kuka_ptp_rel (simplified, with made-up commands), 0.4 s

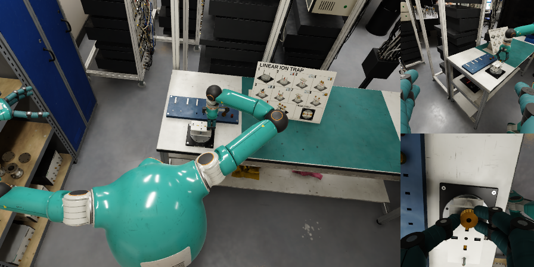R joints 73 99 -64 121 -80 81 56, 361 -373 120, 0 -1 -100, -97 26 0, 16, tips 0 -17 145, 12 17 146, -12 16 146. L joints 50 70 23 93 -57 93 -113, 419 318 450, 35 -87 -34, -92 -38 2, 126, tips 0 75 145, 12 -74 147, -12 -74 147. Torso joints 477. Base. Camera -393 -2 1272, 51 -22 -83, -32 -95 5

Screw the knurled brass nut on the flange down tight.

R: PTP_REL {A1 -0.87, A2 0.15, A3 0.90, A4 0.27, A5 -0.26, A6 0.09, A7 47.65}
R: GRIP(1.3)
